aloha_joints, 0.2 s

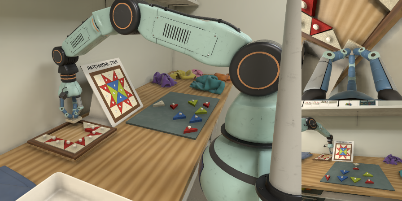R joints 4 61 52 0 61 -5, 663 -48 65, 0 -1 -100, 100 2 0, 8, tips 0 -12 146, 10 7 146, -10 6 146. Torso joints 308. Base. Camera -2 550 419, 42 -85 -33, -90 -45 1
[0.067, 1.067, 0.916, -0.007, 1.068, -0.083, 0.06, 0.000, -0.012, 0.146, 0.010, 0.007, 0.146, -0.010, 0.006, 0.146, 0.308, 0.000, 0.000, 0.000]

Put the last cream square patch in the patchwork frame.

[0.065, 1.083, 0.901, -0.007, 1.066, -0.082, 0.00, 0.000, -0.007, 0.144, 0.004, 0.004, 0.143, -0.004, 0.002, 0.143, 0.308, 0.000, 0.000, 0.000]
